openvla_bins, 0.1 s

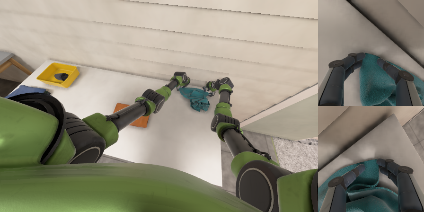R 443 -123 967, 13 31 94, 73 62 -31, 30, tips 0 -22 145, 12 21 147, -12 28 147. L 208 -171 994, -5 28 96, 94 -31 14, 30, tips 0 22 146, 12 -21 147, -12 -28 147. Base. Camera 1611, 0 -48 -88

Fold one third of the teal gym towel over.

128 128 128 128 128 128 41 128 129 128 128 127 128 128 127 128 128 128 128 128 128 128 42 128 127 128 128 129 128 128 129 128 128 128 128
